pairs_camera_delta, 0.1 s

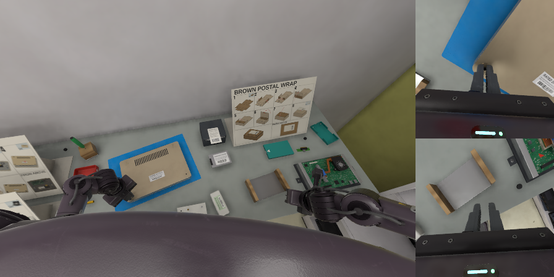R 322 216 659, 7 20 98, 98 16 -10, 14. L -337 251 756, 0 52 85, 58 -69 43, 4. Base. Camera 813, 0 -52 -85

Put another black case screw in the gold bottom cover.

R: position x=+0 y=+0 z=+0 | L: position x=+0 y=+0 z=+0 grip=+10 | base forward=+0 left=+0 turn_left=+0.0
